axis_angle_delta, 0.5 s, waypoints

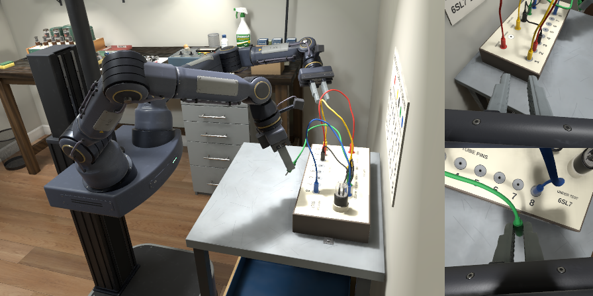R 607 -92 969, 38 4 -93, 39 -91 12, 11. L 654 274 1017, 32 -77 -54, -92 -39 1, 22. Base. Camera 763 -962 1492, -32 82 -47, 94 32 -9

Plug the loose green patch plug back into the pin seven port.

right position: 4.4 2.1 -0.8; rotation: 0.43 -0.85 -0.28 22.0; gripper: 0.0
left position: 0.0 0.0 0.0; rotation: 0.02 0.68 0.73 0.1
base: 0.0 0.0 0.0
